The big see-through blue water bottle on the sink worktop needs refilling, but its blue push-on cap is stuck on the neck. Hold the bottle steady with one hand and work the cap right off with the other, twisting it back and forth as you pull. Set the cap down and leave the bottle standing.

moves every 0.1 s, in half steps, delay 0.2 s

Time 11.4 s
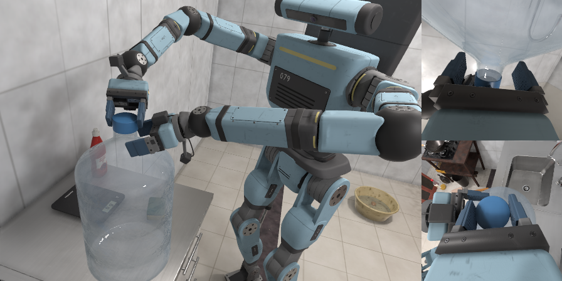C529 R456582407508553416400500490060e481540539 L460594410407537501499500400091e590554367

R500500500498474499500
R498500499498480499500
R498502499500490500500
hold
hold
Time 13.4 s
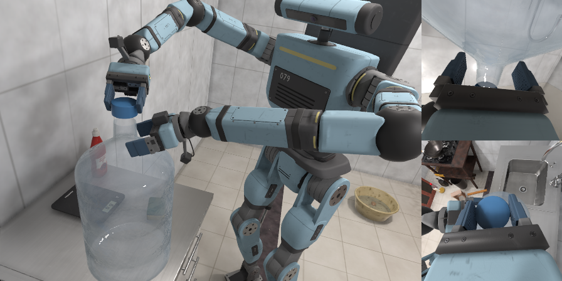C529 R456571407502553415400500497060e484530540 L460594410407537501499500400091e590553367

R546500600 L594476503
R547506603500502500500 L600478501
R543516598501504498500 L597482498e586488473
R538528594 L588484497e577486482
R538538594501502498500 L577484499
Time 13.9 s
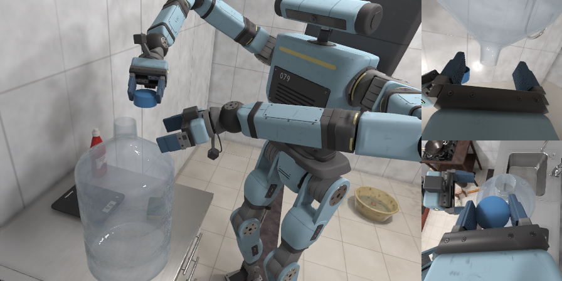C529 R465573430499552415400499500060e482516562 L481588410407537501499500400094e608551359

R538548591500502500500 L560486502
R535558584500504500500 L542490500
R531572577 L521496498
R527580566503502500500
R521590557501504498500
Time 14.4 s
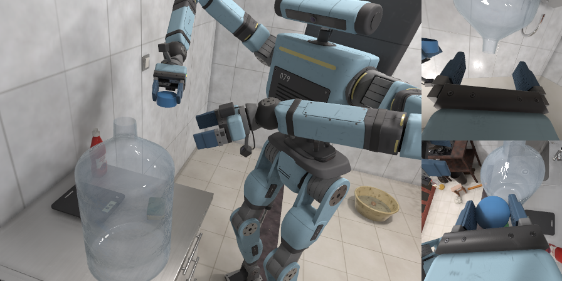C529 R476584455497552415400500504060e484509580 L500584410407537501499500400094e625549355

R519596548
R518600543500502500500
R516600536502504501500e469560495
R512602531e464580506
R510606527500504500500e461602516
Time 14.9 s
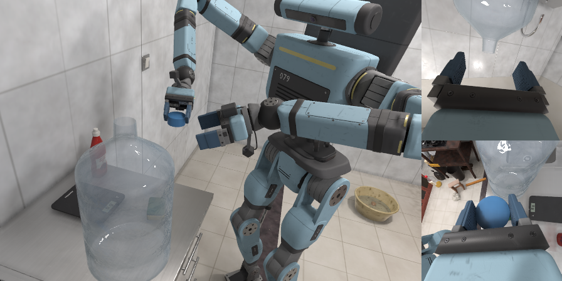C529 R482609470495553415400500507060e479517584 L501584410407537501499500400094e626549355

R510606527e463618528
R510604527500504500500e470630535
R509604526e479632539
R508608523e488626533
R507606517e498624530 Le500498500
